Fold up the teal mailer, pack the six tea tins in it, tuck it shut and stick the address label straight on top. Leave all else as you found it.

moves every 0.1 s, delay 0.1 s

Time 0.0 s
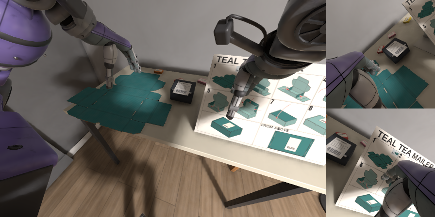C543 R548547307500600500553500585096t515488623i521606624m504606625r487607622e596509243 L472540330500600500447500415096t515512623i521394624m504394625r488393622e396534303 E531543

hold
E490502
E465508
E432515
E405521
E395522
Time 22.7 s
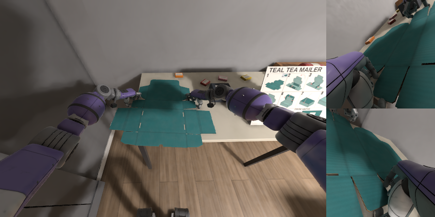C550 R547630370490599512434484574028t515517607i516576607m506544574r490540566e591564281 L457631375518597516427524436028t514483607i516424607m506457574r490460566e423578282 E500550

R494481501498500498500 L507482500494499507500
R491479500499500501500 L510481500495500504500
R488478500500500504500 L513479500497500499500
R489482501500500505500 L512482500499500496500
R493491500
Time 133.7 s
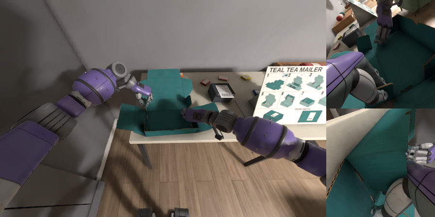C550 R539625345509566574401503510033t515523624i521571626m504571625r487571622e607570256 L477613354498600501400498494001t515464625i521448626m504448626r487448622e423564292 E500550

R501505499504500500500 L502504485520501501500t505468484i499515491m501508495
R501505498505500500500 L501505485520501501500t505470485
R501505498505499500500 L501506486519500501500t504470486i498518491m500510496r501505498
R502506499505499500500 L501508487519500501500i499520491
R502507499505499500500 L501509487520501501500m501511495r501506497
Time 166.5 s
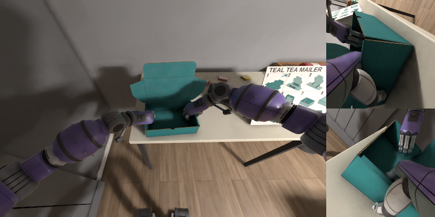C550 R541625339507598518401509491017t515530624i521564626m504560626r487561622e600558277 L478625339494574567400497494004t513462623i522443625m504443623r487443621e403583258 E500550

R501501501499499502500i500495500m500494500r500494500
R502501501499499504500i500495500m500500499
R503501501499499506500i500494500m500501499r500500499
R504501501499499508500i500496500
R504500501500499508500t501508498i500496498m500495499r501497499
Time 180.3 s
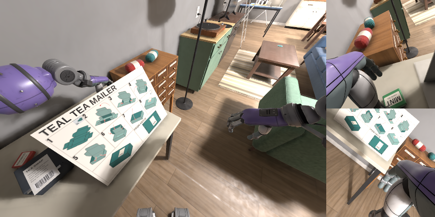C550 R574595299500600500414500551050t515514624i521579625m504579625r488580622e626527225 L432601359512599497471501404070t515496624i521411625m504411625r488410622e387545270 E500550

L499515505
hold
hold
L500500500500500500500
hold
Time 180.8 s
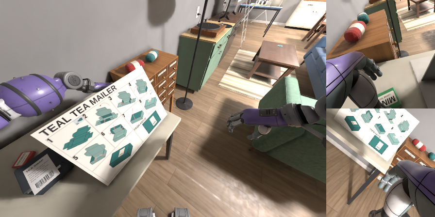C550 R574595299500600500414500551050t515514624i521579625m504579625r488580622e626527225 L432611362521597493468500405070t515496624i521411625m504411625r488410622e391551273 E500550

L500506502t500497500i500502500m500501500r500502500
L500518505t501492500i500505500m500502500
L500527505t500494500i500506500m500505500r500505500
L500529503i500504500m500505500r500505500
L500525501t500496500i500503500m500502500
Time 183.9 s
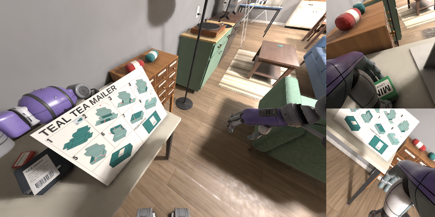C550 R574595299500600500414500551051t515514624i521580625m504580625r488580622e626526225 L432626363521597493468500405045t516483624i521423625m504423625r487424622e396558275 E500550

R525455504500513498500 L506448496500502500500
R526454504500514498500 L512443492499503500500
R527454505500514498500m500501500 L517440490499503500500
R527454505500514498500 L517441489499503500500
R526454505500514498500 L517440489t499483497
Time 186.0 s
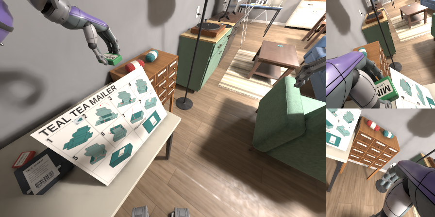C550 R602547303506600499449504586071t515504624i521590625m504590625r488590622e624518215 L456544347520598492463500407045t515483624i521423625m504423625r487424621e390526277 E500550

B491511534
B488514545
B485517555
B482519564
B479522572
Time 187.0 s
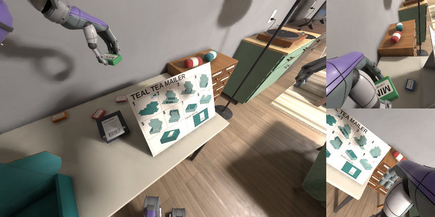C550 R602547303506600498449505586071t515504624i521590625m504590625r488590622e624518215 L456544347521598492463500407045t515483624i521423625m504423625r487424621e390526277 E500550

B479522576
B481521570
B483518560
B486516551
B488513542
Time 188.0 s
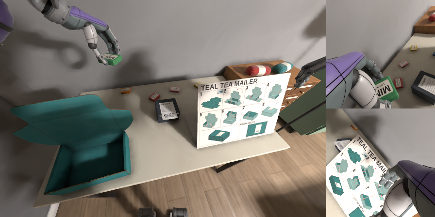C550 R602547303506600499449504586071t515504624i521590625m504590625r488590622e624518215 L456544347521597492463500407045t515483624i521423625m504423625r487424622e390526277 E500550

B501513531
B501518543
B501523554
B501526562
B500529569
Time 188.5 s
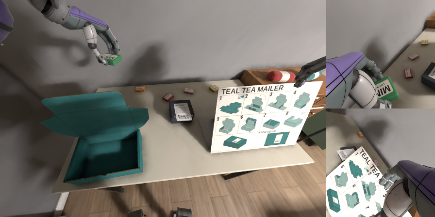C550 R602547303506600499449504586071t515504624i521590625m504590625r488590622e624518215 L456544347520598492463500407045t515483624i521423625m504423625r487424621e390526277 E500550

B500532576
B500533579
B500534580
B500534582
B500534581
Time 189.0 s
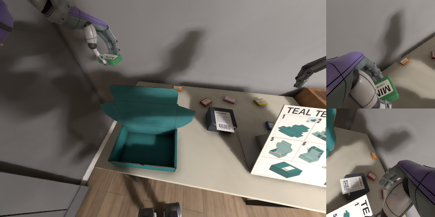C550 R602547303506600498449505586071t515504624i521590625m504590625r488590622e624518215 L456544347521598492463500407045t515483624i521423625m504423625r487424621e390526277 E500550

B500532576
B500530571
B500526563
B501522553
B501518544
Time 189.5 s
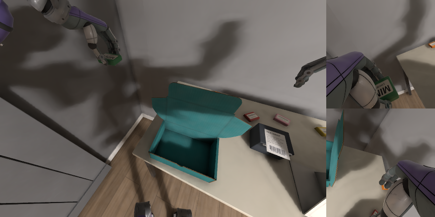C550 R602547303506600498449505586071t515504624i521590625m504590625r488590622e625518215 L456544347521597492463500407045t515483624i521423625m504423625r487424621e391526277 E500550

B501513533
B500508521
B500503509
hold
hold
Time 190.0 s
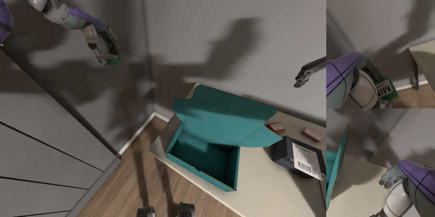C550 R602547303506600498449505586071t515504624i521590625m504590625r488590622e624518215 L456544347521597492463500407045t515483624i521423625m504423625r487424621e391526277 E500550

hold
hold
hold
hold
hold
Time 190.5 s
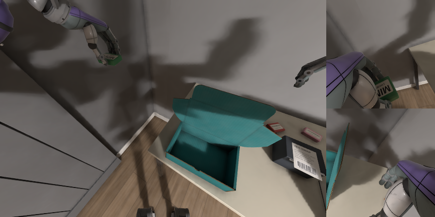C550 R602547303506600499449504586071t515504624i521590625m504590625r488590622e624518215 L456544347520598492463500407045t515483624i521423625m504423625r487424621e390526277 E500550

R518514503500509499500 L517513490500501500500
R537528505500518498500 L533526479500502500500
R546534505500523497500 L542532473500502500500
R546534506500523496500 L542531473500502500500
R546535507501524496500 L542532474500502500500
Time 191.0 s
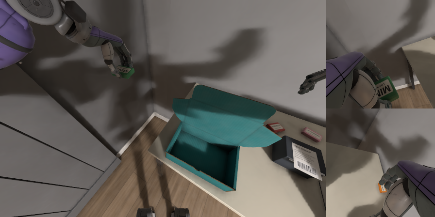C550 R616557305508600496472506596071t515504624i521590625m504590625r488590622e623515211 L469554338520598492461500408045t515483624i521423625m504423625r487424622e391529277 E500550

R547535507501523496500 L541532474500503500500e511510512
R547535506501523496500 L541532474e512511513
R547536506500524496500 L542532473500502499500e517513516
R547535506500524496500 L542532473500503499500
R547536507500523496500 L542532473
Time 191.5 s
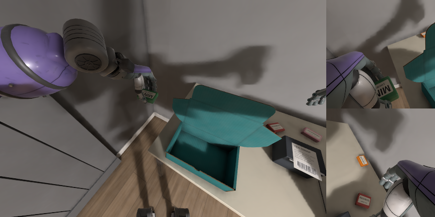C550 R638573308512599493509506599071t515504624i521590625m504590625r488590622e623515214 L488569326520598491458500409045t515483624i521423625m504423625r487424621e397535284 E500550

R547535507501523496500 L541532474499502500500
R546535507501523496500 L541532474499502500500
R546535507501524496500 L541532474500503500500
R547536507500524496500 L542532473500503500500e537524516
R546534507500523496500 L541531474500502500500e539522514
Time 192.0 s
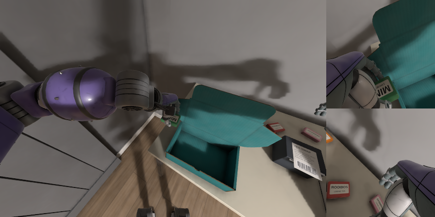C550 R664593310513598487552505585071t515504624i521590625m504590625r488590622e625524225 L511587310519598489454500411045t515483624i521423625m504423625r487424621e413547293 E500550

R547535507500523496500 L541532474500502499500
R547534507501523496500 L540531475500502499500
R543532507501521495500 L537529476500502500500
R527522504500514496500 L525519483
R511510502 L510508493
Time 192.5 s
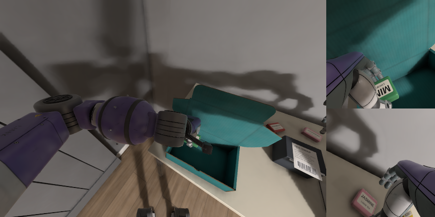C550 R687610313512598482581501559071t515504624i521590625m504590625r488590622e622543244 L531603297519597488450499413045t515483624i521423625m504423625r487424621e434560297 E500550

R502500500500502499500
R499500500
hold
hold
hold
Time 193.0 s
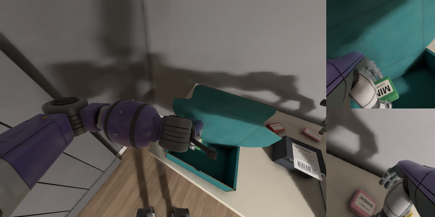C550 R688611313512598482582500557071t515504624i521590625m504590625r488590622e621546248 L532604296519597489450500413045t515483624i521423625m504423625r487424621e436562297 E500550

L500500500
L500500501
hold
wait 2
R500513500t500503500i500498500m500499500r500498500 L501518500
R501525501t500508500i500496500m500498500r500494500 L501537500e498516491
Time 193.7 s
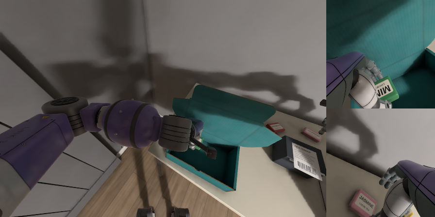C550 R688611313513598482582500557071t515504624i521590625m504590625r488590622e621546248 L532604297520597489450500413045t515483624i521423625m504423625r487424621e436562297 E500550

R500530501t500506500i500494500m500495500r500495500 L501547500e498520489
R500526501m500495500r500496500 L500544500e499519489
R500523500t500504500m500499500 L500534499
R501518500t500510500i500495500m500498500 L500520499
R500510501t499500500i500499500 L500509500
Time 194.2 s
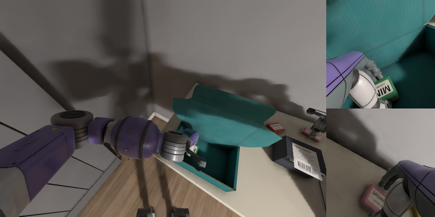C550 R689625313512598482582500557058t515512624i521584625m504585625r488584622e617553254 L533624296519597489450500413045t515483624i521423625m504423625r487424622e436571292 E500550

hold
R500500500i500502500 Li499511498m501504499r501503500
Rt500503500i500497500m500497500r500497500 Lt500487498i499508499m501503499r501502500
Ri500495500m500492500r500492500 Lt500496500i500503500m500501500r500501500
Rt500505500m500489500r500489500 Lt500501500i500499500m499500500r499500500
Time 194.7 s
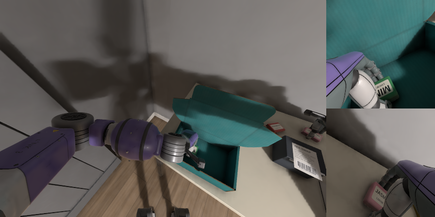C550 R689626314512597482582500557054t515513624i521581625m504582625r488582622e615554256 L533625296519597489450500413046t515483624i521423625m504423625r488423622e436572291 E500550

Rt500504500i500495500m500495500r500495500 Lt500501500m499499500r499499500
Rt500499500i500495500m500501500r500496500 Lt500501500i500498500m500498500r500498500
Rr500501500 Lt500502500i500497500m500497500r500497500
Rt500504500i500499500m500497500r500499500 Lt500506500i500494500m500494500r500492500
Rt501513499i500497500m500495499r500498500 Lt500505500i500496500m500496500r500492500
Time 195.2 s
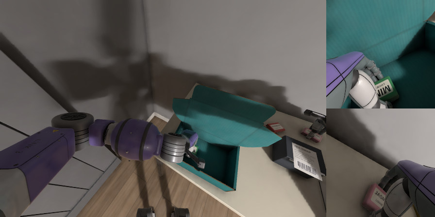C550 R689626314513597482582500557049t515513624i521575625m504578625r488576622e616554256 L533625296519597489450500413051t515486624i521420625m503420625r487422622e436572291 E500550

Rt501519498i500493499m500493499 Lt500503500i500497500r500492500
Rt501519497i500492499 Lm501499500r500495500
Rt501519497i500490498m500493498r500497499
Ri500489498
Rt500518497m500492498
Rm500493499 Lr501500500
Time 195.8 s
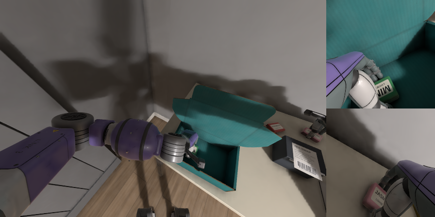C550 R689626314513597482582500557045t516516625i521576625m504576625r488575622e616554256 L533626296519597489450500413059t515490624i521416625m504416625r487413622e436572291 E500550

Lr500501500
R500498500 L500497500
R498482500 L500479500r500502500
R494465500499498500500e517474477 L500459500t500503500i500497500m500497500r500499500e501480512
R481457497498492501500 L499449501t500508500i500491500m500491500r500493500e501474515
R465460495496487503500 L497448501500501500500t500513500i500487500m500487500r500488500e499472514
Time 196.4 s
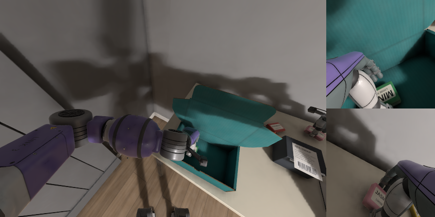C550 R688619314513597481582500558045t516516625i521576625m504575626r488574621e619549251 L533617296520597489451500413060t515491624i521416625m504416625r488414622e436569293 E500550

R455463491495484504500 L488448506501502500500e488469512
R453463489495482505500 L478447512501503500500m500494500e476465508
R452464486496481506500 L471446516501504500500e467462504
R452464483497480507500 L470444517501505499500e465461499
R453466479497478507500 L470446518501505500500e466462496
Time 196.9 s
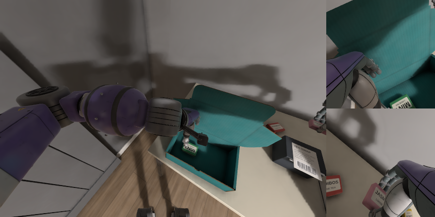C550 R667600310513597479562509578045t516516625i521576625m504575626r488574621e625531231 L525590301520598490447502415086t515504624i521403625m504403625r488402622e428552299 E500550

R454465478498476507500 L471446521500506500500e468463493
R454467478498475507500 L473447524500506500500e472466491
R455467478499473508500 L475447527500506500500
R457469479500473508500 L476449529499506501500
R459470481501472508500t499518496 L476449530498506501500
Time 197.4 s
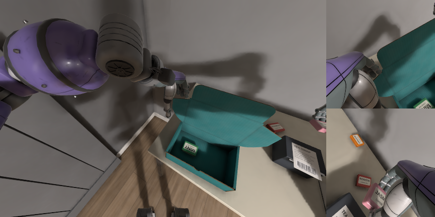C550 R643583299512597481523516596045t516516625i521576625m504575626r488574621e623515213 L511562312519598489439503421086t515504624i521403625m504403625r488402622e413534295 E500550

R461470483502472507500 L476447530498507501500
R464472485502472507500 L476450527499507501500
R465473486502472507500e497508484 L484467517
R466474487502472507500e498509487 L494487507
R468475487503472506500e499509492 L500499501500500500500
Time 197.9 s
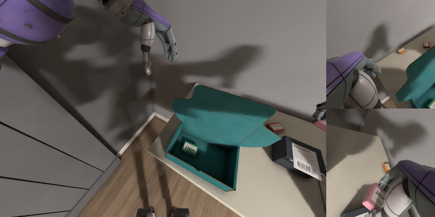C550 R622568291508599489473513595045t515516624i521575625m504575626r488574621e619511201 L499538326516597485431500428086t515504624i521403625m504403625r488402622e410524294 E500550

R469475487503472505500
R469475486503472505500
R469477486503472505500
R470477486503472505500 L500501500
R472478486502473504500
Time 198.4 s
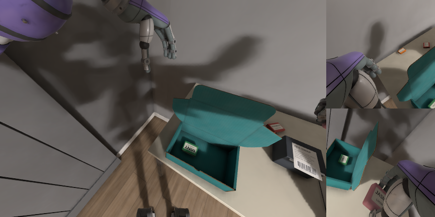C550 R606556284504600497430505572045t515516624i521575625m504575626r488574621e619515198 L499537326516597485431500428086t515504624i521403625m504403625r488402622e410523294 E500550

R481485491502482503500
R492494497
R499498500500498501500
hold
hold
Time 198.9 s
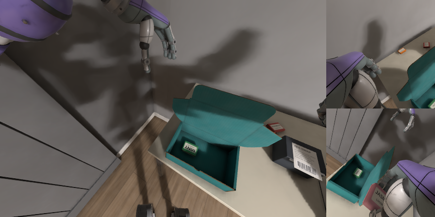C550 R597550280500600500414500552045t515516624i521575625m504575626r488574621e620517199 L499538326516597485431500428086t515504624i521403625m504403625r488402622e410523294 E500550

hold
hold
B500499497
B500495489
B499490477
B498484463
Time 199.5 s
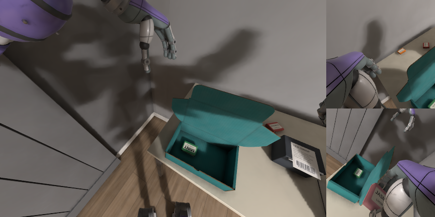C550 R598550280500600500414500551045t515516624i521575625m504575626r488574621e620517199 L499538326517597485431501428086t515504624i521403625m504403625r488402622e410523294 E500550

B497478451
B496474440
B495471433
B495468425
B495466422
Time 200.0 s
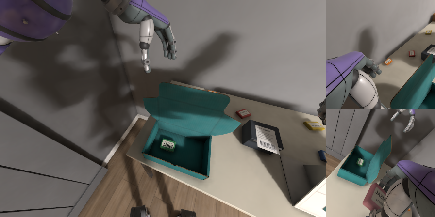C550 R598550280500600500414500551045t515516624i521575625m504575626r488574621e620517199 L499538326516597485431500428086t515504624i521403625m504403625r488402622e410523294 E500550

B494465420
B494466421
B495468426
L499500499500500500500 B495471431
B496474440
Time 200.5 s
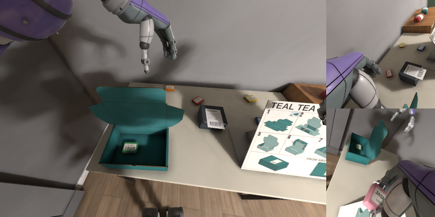C550 R597550280500600500414500551045t515516624i521575625m504575626r488574621e621517196 L499538326516597485431500428086t515504624i521403625m504403625r488402622e414523296 E500550

Rr500499500 B497478449
Rm501492497 B498483462
B498489474
B499495488
B501497492
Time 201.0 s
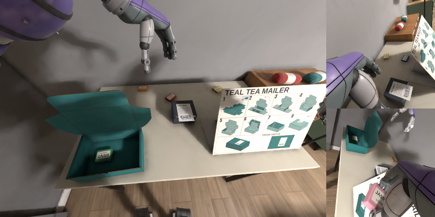C550 R597550280499600500414499551045t515515624i521575625m504575625r488575621e619517199 L499538326516598484431500428086t515504624i521403625m504403625r488402622e410523294 E500550

B504495485
L500500501 B507489471
B509484457
B512479446
B514475435
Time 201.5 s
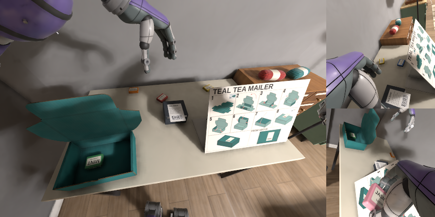C550 R598550280500600500414500551045t515515624i521575625m505575625r488575621e620517199 L499538326516597485431500428086t515504624i521403625m504403625r488402622e410523294 E500550

B515472429
B515470424
B516469422
R500500499 B516469420
B516469422
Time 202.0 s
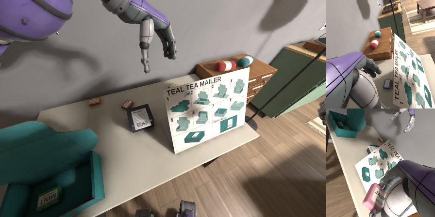C550 R598550280500600500414500551045t515515624i521575625m505575625r488575621e620517199 L499538326516597484431500428086t515504624i521403625m504403625r488402622e410523294 E500550

B515472427
B513475435
B511479445
Rt501519497m500493498 B509483455
B507487466
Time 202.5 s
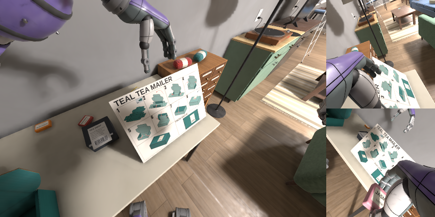C550 R597550280500600500414500551045t515515624i521575625m505575625r488575621e620517197 L499538326516597484431500428086t515504624i521403625m504403625r488402622e412523296 E500550

B504493481
hold
hold
hold
hold
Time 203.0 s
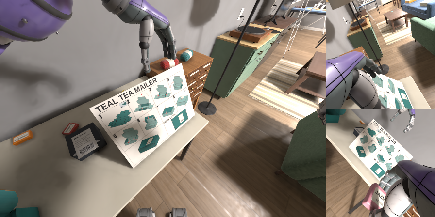C550 R597550280500600500414500551045t515515624i521575625m504575625r488575621e620517199 L499537326516597485431500428086t515504624i521403625m504403625r488402622e410523294 E500550

hold
L487514516
L473528531499501501500
L466536538
L467538537499502501500
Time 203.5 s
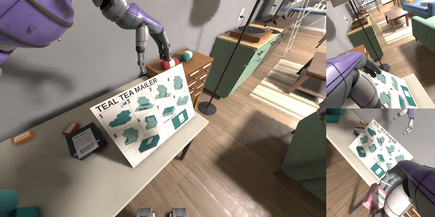C550 R597550280500600500414500551045t515515624i521575625m504575625r488575621e620517200 L494543332516597484430499428086t515504624i521403625m504403625r488402622e408527293 E500550

L470541533500503501500
L472545530500503500500
L474549526500504500500e497519496
L477553521500505500500
L481557515500506500500
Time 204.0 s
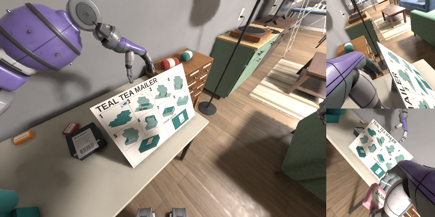C550 R597550280500600500414500551045t515515624i521575625m504575625r488575621e620517199 L479565349514597482426498432086t515504624i521403625m504403625r488402622e405538290 E500550

L485559510501506500500
L488558507501507500500
L488558506501508500500
L488559507501508499500
L489557507501507499500e514521501
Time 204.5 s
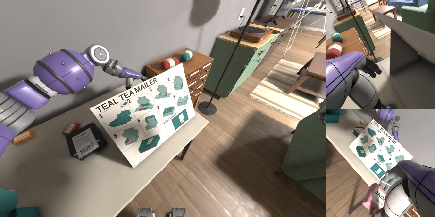C550 R597550280500600500414500551045t515515624i521575625m504575625r488575621e620517199 L471595355512597480419499442086t515504624i521403625m504403625r488402622e407552288 E500550

L493535505501505500500
L497513502
hold
hold
hold
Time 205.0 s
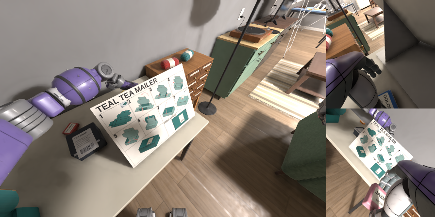C550 R597550280500600500414500551045t515515624i521575625m504575625r488575621e620517199 L468611357512597480414500448086t515504624i521403625m504403625r488402622e411558289 E500550

L500500500
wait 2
L497511500t500498500i500502500m500501500r500502500
L494523500t500493501i500505501m500503501r500506500
L495529499t500496500i500505500m500506500r500505500
L498527500t500496500i500504500r500504500
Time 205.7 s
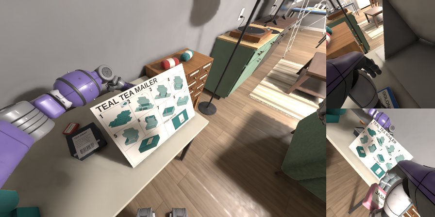C550 R597550280500600500414500551045t515515624i521575625m504575625r488575621e620517199 L466615357511597480414500448083t515502625i521405625m504404625r488404622e412560288 E500550

L500523500t500496500i500503500m500501500
L500518500t500500499i500501500m500501500
L499511500t500500499
Lt500501500i500499500
hold
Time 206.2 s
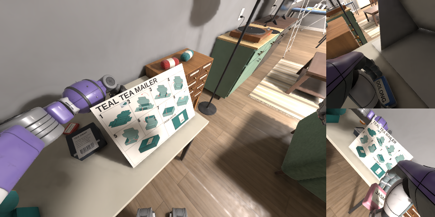C550 R597550280500600500414500551045t515515624i521575625m504575625r488575621e620517199 L466626357512597480415500448074t515497624i521410625m504408625r488408622e416564288 E500550

Lt500495500i500503500m500503500r500503500
Lt500490500i500509500m500508500r500509500
Lt500499500i500501500m500501500r500506500
Lt500493500i500504500m500503500r500506500
Lt500487500i500506500m500503500r500501500
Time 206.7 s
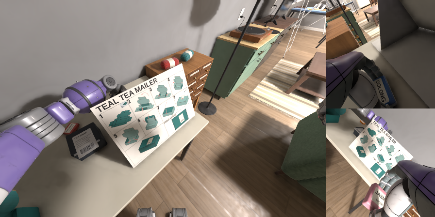C550 R597550280500600500414500551045t515515624i521575625m504575625r488575621e620517199 L466626357511597480414500448066t515494624i521413626m504413625r488414622e416564288 E500550

Lt501482499i500510500m500506500r500503500
hold
Lt500483498i500511499m500506499
hold
Lr500503500
Lr500503500
